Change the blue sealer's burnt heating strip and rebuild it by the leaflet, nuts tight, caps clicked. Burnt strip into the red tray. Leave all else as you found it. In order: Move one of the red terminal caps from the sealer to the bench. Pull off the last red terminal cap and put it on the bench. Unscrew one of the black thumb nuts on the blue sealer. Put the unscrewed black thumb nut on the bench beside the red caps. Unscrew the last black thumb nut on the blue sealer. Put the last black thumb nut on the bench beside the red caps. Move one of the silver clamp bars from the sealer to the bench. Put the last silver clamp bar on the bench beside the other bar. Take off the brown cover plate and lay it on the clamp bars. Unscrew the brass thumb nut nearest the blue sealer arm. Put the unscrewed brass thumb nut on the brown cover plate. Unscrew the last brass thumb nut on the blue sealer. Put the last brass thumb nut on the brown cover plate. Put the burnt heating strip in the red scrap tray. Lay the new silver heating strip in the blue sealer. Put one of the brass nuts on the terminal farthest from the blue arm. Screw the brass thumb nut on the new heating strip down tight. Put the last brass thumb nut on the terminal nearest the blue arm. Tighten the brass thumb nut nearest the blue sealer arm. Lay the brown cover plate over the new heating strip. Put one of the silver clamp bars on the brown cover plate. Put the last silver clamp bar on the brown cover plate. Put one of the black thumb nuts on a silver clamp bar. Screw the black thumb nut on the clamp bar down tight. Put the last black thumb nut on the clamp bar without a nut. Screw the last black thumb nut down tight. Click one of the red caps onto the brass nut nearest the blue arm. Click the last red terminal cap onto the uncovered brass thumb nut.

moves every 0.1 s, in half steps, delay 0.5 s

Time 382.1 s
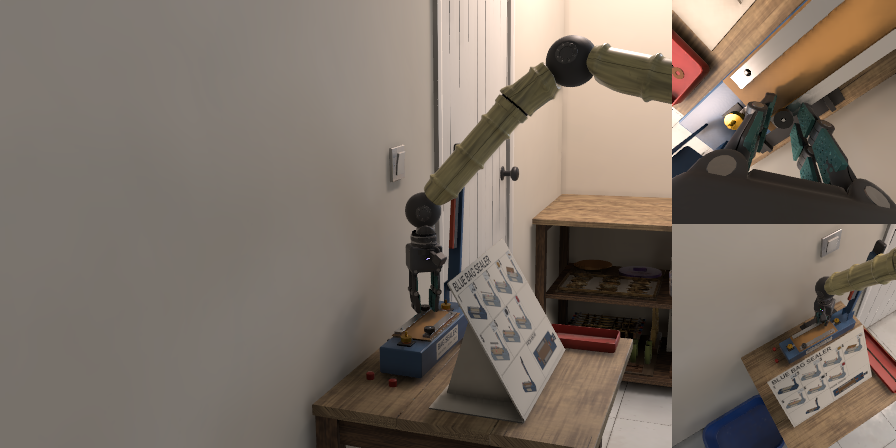C511 R549650738500600500404500473031e634507729

R501498499500404500485
R501498496499432501500
R503498497500472500500
R501498499500530500500e497504497
R501498499500582500500
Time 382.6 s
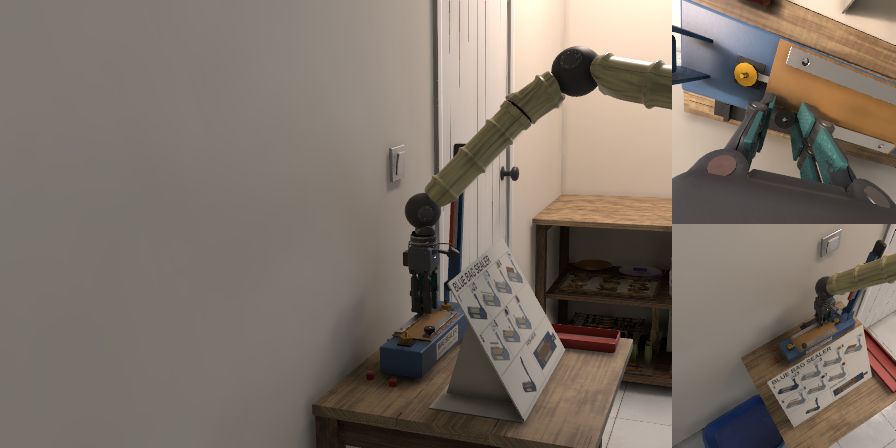C511 R549650739500600500470500405031e640513739

R501498499501604499500e482488476
R501498499501608499500
R501498499503606500500
R501498499503606500500e478482464
R501498499501606499500
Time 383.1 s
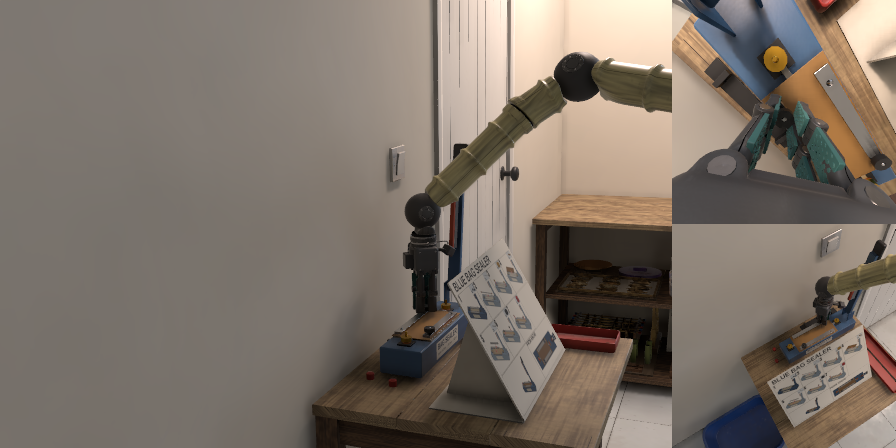C511 R549650738500600500509500400020e642515742

R501498499501606499500
R501498499501606499500e476488460
R501496499501604499500
R501496499501604499500
R500496497501606499500e473492455
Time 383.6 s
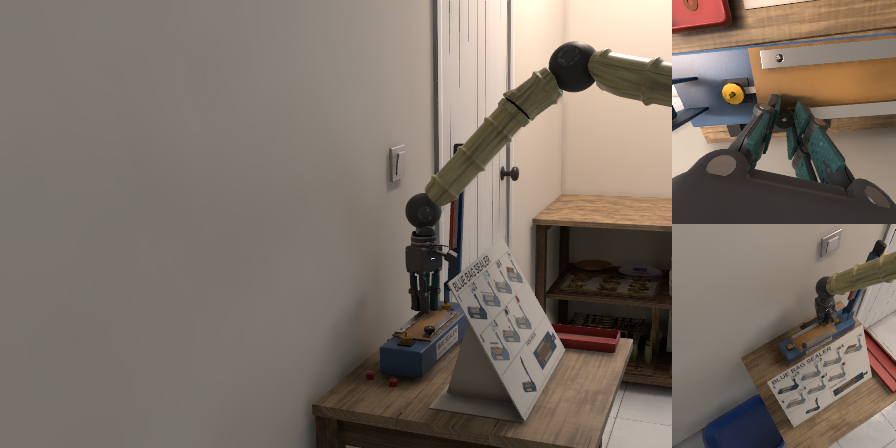C511 R549650739499600499420499440020e637509734

R500496497501604499500
R500496497501604499500
R499496499501604499500
R499496499501598499500e480498456
R499496499501562501500
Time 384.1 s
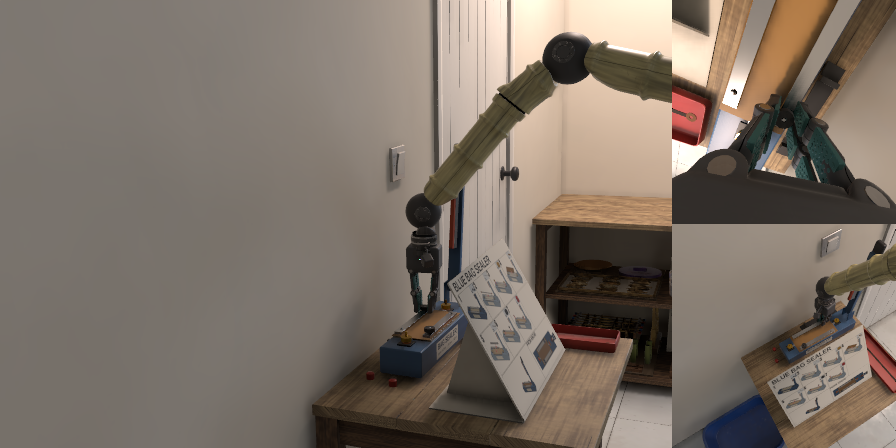C511 R549650739500600500407500537020e630504722

R500496500501520501500
hold
R499496499
R501498499500500500500
hold
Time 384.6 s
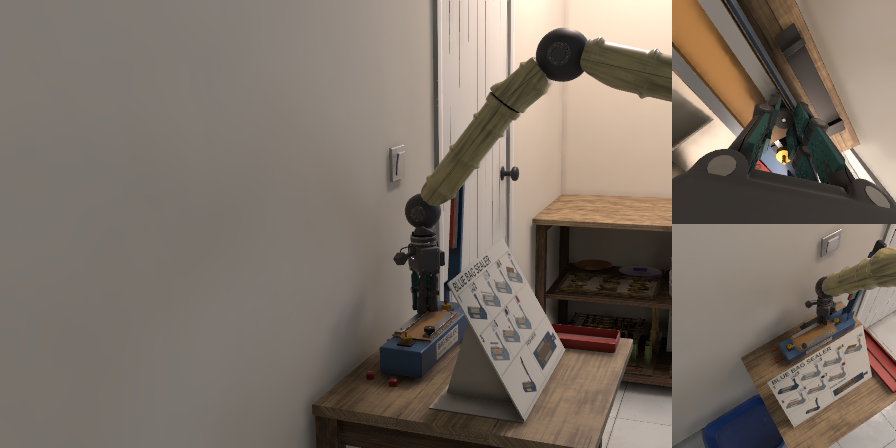C511 R549650738501600499480501598020e624503709

hold
hold
R500496497500494500511
R500496497501484501500
R501494499501452501500
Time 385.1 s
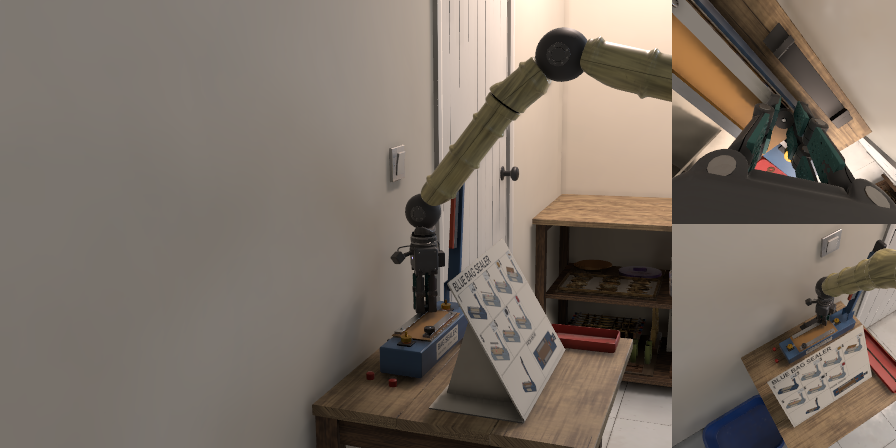C511 R549650738500600500490500599020e623503708

R501496499500416500500
R500498500499402499500e524508551
R501500501500400500500
R503500500499398501500
R503498497499398501500e524514551
R503498497500400500500
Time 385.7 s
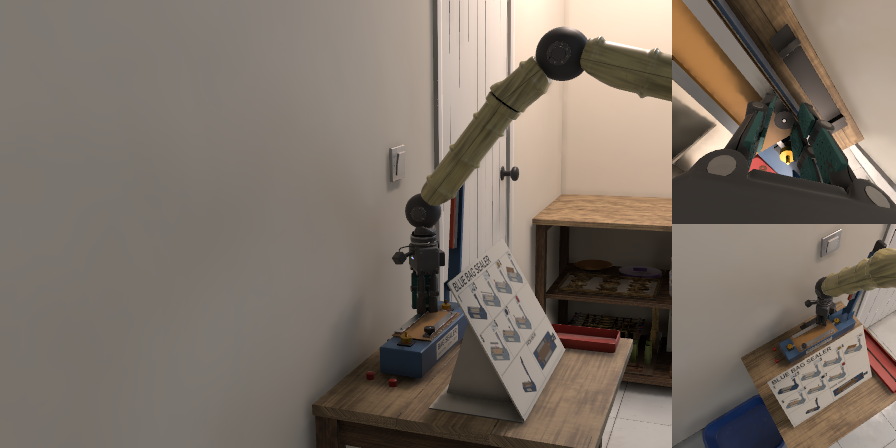C511 R549650738500600500472500596031e624502710

R501498499500398500500e524520545
R500498500500400500500
R500498500500400500500
R501498499500398500500e525520541
R501500499499398499500
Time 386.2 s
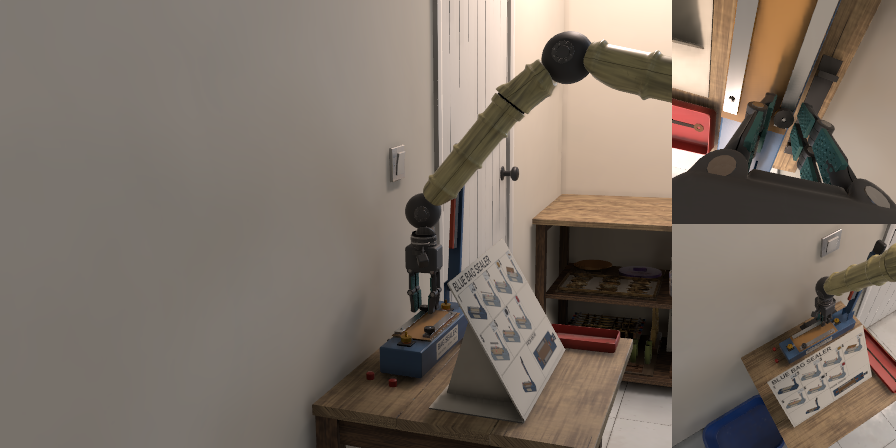C511 R549650738500600500405500531031e631505723

R501498499497400500500
R501498499499398501500
R501500499500398500500e523524531
R501498499500406500485
R501498499499432501500
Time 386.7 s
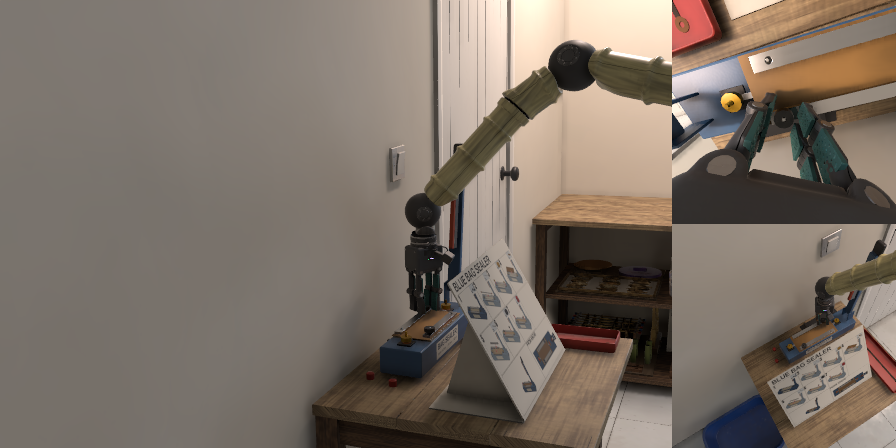C511 R549650738500600500422500438031e637510734

hold
R501498499500532500500
R501498499501582499500
R501498499503604500500e482484476
R501498499503608500500
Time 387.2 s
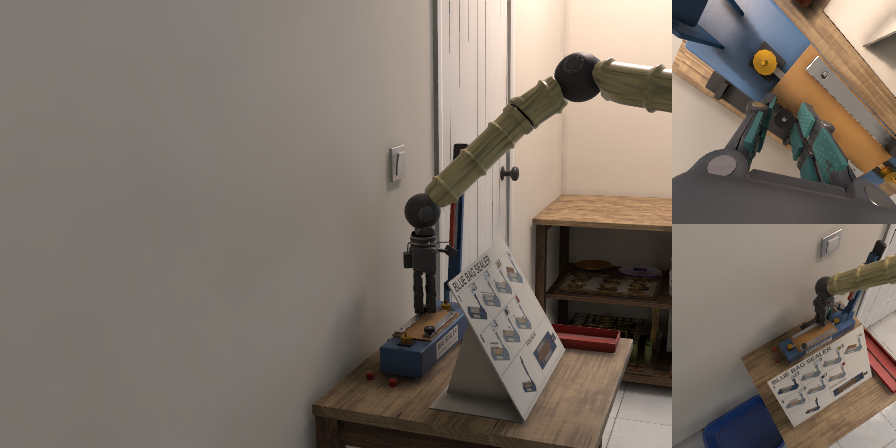C511 R549650739500600500506500400030e643516743

R501498499503608500500
R501498499503608500500
R501498499501606499500e477482463
R501498499501604499500
R501498499501606499500e475486459
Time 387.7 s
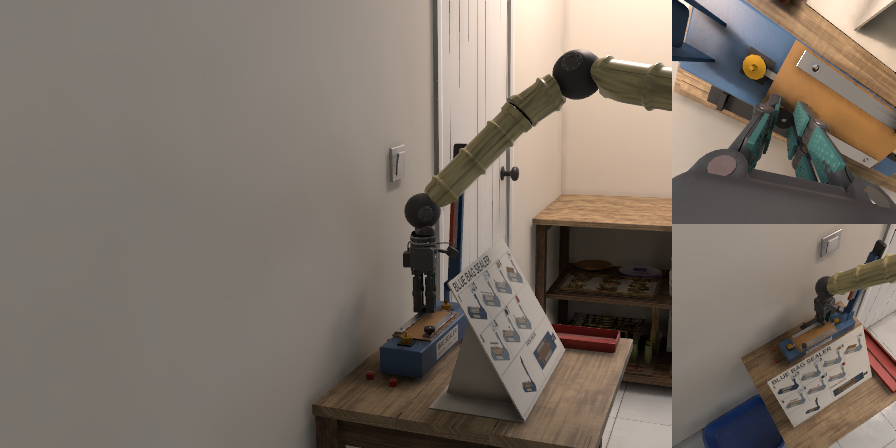C511 R549650738500600499470499405020e641514740

R501498499501606499500
R501496499501606499500e473486452
R500496497501606499500
R500496497501606499500e474490451
R500496497501598499512
